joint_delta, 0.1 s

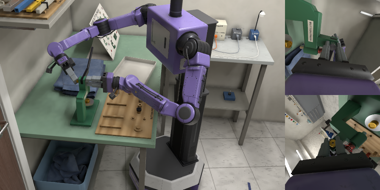R joints 70 27 107 59 108 91 1, 578 -33 209, -25 86 -44, -29 -50 -82, 23. L joints 24 38 119 121 -53 43 161, 518 4 209, 87 -49 0, 3 5 100, 22. Torso joints 796. Base. Camera 816 1255 1027, -35 -74 -58, -91 41 3

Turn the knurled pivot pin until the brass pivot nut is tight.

R500501499505498499503478 L557521442499473533282493 T499 B500500500
